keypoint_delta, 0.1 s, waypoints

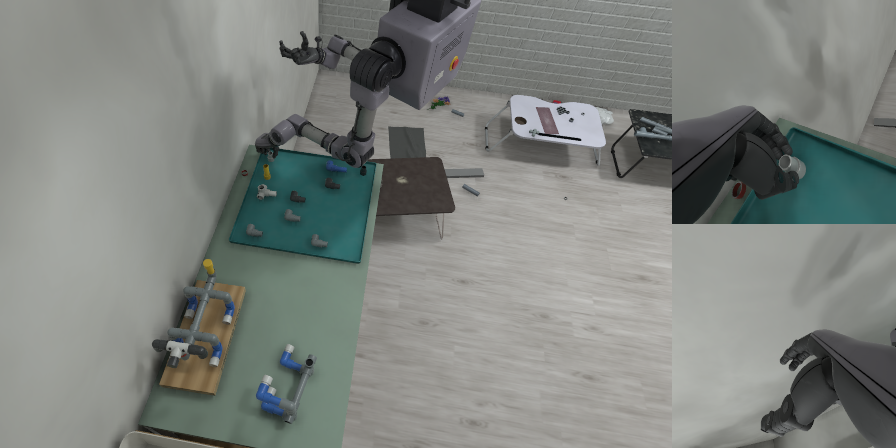R -140 1024 1595, -27 -90 -35, -88 37 -28, 73, tips 15 3 125, 24 91 125, 5 90 125, -11 40 66, -27 38 59. L -236 1385 1330, 0 100 0, 77 0 -64, 23, tips 15 -26 124, 22 -62 125, 5 -66 125, -11 -40 66, -27 -38 59. Base. Camera 1428, 2 82 57, 100 -3 0

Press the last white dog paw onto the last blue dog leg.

R500499501497503496505500499t500500500i500500500m500501500r500500500l500500500 L501500501491500504505500492t500495500i499505500m500505500r500499499l500500499 B500500500
